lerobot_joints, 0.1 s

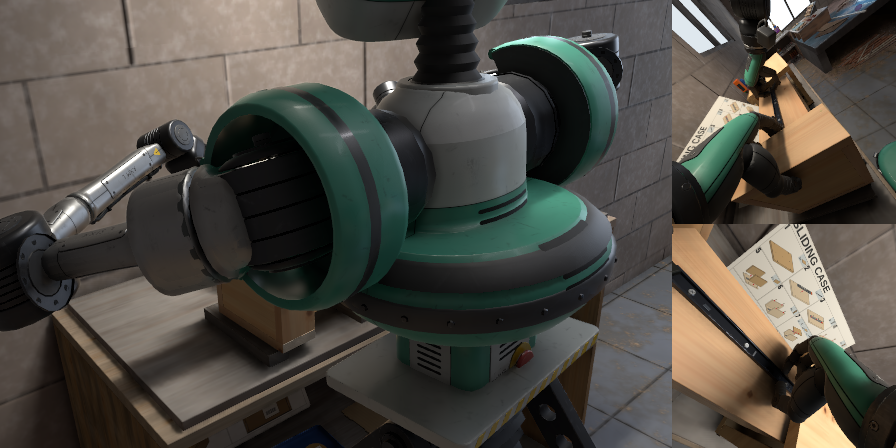R joints 116 80 -122 137 47 -77 59, 404 -294 1031, -2 -30 -95, 100 -1 -2, 6, tips 18 31 109, 19 57 109, 6 45 62, -10 42 56, -22 42 51. L joints 71 37 -72 104 -80 57 147, 409 -42 1039, -3 -18 -98, 2 98 -18, 63, tips 14 -6 124, 23 -84 126, 6 -84 125, -10 -42 56, -22 -42 51. Torso joints 335. Base. Camera -383 553 1454, 66 -64 -38, -70 -71 -3
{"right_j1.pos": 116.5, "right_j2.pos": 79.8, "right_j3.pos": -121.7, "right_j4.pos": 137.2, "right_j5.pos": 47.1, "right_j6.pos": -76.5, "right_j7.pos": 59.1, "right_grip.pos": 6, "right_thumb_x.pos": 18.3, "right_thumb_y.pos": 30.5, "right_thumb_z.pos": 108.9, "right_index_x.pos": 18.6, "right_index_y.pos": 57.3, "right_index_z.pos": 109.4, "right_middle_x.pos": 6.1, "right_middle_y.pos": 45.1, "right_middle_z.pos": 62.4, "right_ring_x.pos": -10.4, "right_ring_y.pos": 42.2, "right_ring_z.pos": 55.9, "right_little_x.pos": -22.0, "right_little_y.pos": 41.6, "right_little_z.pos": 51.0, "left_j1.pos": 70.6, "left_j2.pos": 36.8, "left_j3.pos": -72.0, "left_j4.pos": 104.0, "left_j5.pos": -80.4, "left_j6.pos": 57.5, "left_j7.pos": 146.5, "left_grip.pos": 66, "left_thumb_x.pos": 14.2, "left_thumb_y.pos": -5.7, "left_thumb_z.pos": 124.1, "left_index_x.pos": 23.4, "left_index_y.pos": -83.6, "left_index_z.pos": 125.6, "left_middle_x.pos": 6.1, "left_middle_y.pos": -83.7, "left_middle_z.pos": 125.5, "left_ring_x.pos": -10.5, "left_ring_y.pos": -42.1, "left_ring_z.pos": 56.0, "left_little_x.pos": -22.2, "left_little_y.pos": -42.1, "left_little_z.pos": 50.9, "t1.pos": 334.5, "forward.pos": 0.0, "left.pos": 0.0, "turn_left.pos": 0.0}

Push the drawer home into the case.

{"right_j1.pos": 116.5, "right_j2.pos": 79.9, "right_j3.pos": -121.8, "right_j4.pos": 137.3, "right_j5.pos": 47.1, "right_j6.pos": -76.6, "right_j7.pos": 59.2, "right_grip.pos": 9, "right_thumb_x.pos": 18.3, "right_thumb_y.pos": 28.0, "right_thumb_z.pos": 108.9, "right_index_x.pos": 18.0, "right_index_y.pos": 59.8, "right_index_z.pos": 109.3, "right_middle_x.pos": 6.1, "right_middle_y.pos": 44.4, "right_middle_z.pos": 63.2, "right_ring_x.pos": -10.6, "right_ring_y.pos": 42.4, "right_ring_z.pos": 55.6, "right_little_x.pos": -21.6, "right_little_y.pos": 41.6, "right_little_z.pos": 50.9, "left_j1.pos": 70.0, "left_j2.pos": 37.2, "left_j3.pos": -71.4, "left_j4.pos": 104.2, "left_j5.pos": -79.5, "left_j6.pos": 56.7, "left_j7.pos": 145.7, "left_grip.pos": 50, "left_thumb_x.pos": 18.5, "left_thumb_y.pos": -49.5, "left_thumb_z.pos": 114.9, "left_index_x.pos": 21.7, "left_index_y.pos": -62.4, "left_index_z.pos": 122.6, "left_middle_x.pos": 5.3, "left_middle_y.pos": -63.2, "left_middle_z.pos": 120.1, "left_ring_x.pos": -10.2, "left_ring_y.pos": -41.9, "left_ring_z.pos": 56.2, "left_little_x.pos": -21.7, "left_little_y.pos": -41.7, "left_little_z.pos": 51.2, "t1.pos": 334.7, "forward.pos": 0.0, "left.pos": -0.1, "turn_left.pos": 0.0}
